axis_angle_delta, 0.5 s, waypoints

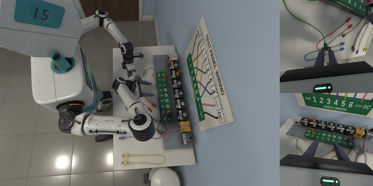R 463 -100 173, 71 -1 -70, -9 -99 -8, 65. L 361 34 85, -9 -41 -91, 7 -91 41, 15. Base. Camera 290 -431 1069, 10 34 -93, 96 -28 1

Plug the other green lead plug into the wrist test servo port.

right position: -2.8 5.2 -0.1; rotation: 0.62 -0.09 -0.78 8.9
left position: 3.8 -2.7 1.1; rotation: -0.54 -0.40 -0.74 42.1; gripper: 0.0
base: 0.0 0.0 0.0
